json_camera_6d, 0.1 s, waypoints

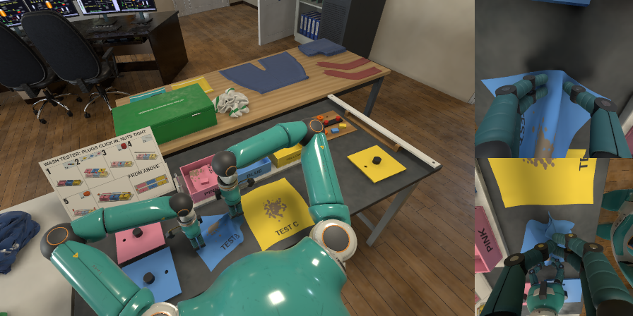R -14 181 818, 9 71 70, 42 61 -67, 0, tips 0 -4 142, 12 5 144, -12 4 144. L -149 304 889, 9 70 71, -46 -60 65, 23, tips 0 23 145, 12 -17 146, -12 -17 146. Base. Camera 850, -9 -70 -71
{"right": {"position": [-0.014, 0.181, 0.818], "rotation": [0.903, -0.353, 0.244, 0.421, 0.615, -0.667], "gripper": 0.000, "thumb": [0.000, -0.004, 0.142], "index": [0.012, 0.005, 0.144], "middle": [-0.012, 0.004, 0.144]}, "left": {"position": [-0.149, 0.304, 0.889], "rotation": [-0.885, 0.383, -0.265, -0.457, -0.603, 0.654], "gripper": 0.023, "thumb": [0.000, 0.023, 0.145], "index": [0.012, -0.017, 0.146], "middle": [-0.012, -0.017, 0.146]}, "base": [0.000, 0.000, 0.000]}

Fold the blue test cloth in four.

{"right": {"position": [-0.015, 0.181, 0.818], "rotation": [0.907, -0.348, 0.238, 0.412, 0.617, -0.670], "gripper": 0.000, "thumb": [0.000, 0.023, 0.123], "index": [0.012, -0.018, 0.132], "middle": [-0.012, -0.018, 0.131]}, "left": {"position": [-0.148, 0.307, 0.892], "rotation": [-0.884, 0.386, -0.266, -0.460, -0.606, 0.649], "gripper": 0.000, "thumb": [0.000, 0.004, 0.138], "index": [0.012, -0.004, 0.141], "middle": [-0.012, -0.004, 0.141]}, "base": [0.000, 0.000, 0.000]}
